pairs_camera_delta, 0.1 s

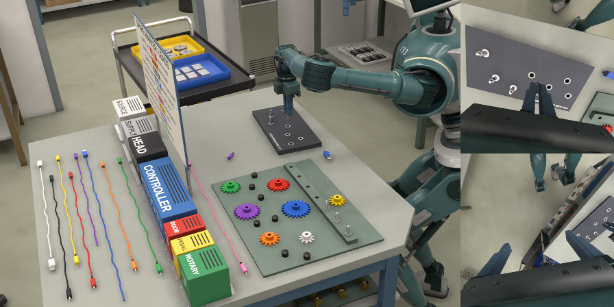R 433 -532 2019, 8 85 52, -38 51 -77, 110. L 203 -149 1935, 9 85 52, 31 47 -83, 9. Base. Camera 986, -8 -85 -52

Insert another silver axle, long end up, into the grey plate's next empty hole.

R: position x=+0 y=+0 z=+0 | L: position x=-2 y=+8 z=+21 rotation rx=+0.4 ry=-0.2 rz=+0.3 grip=-9
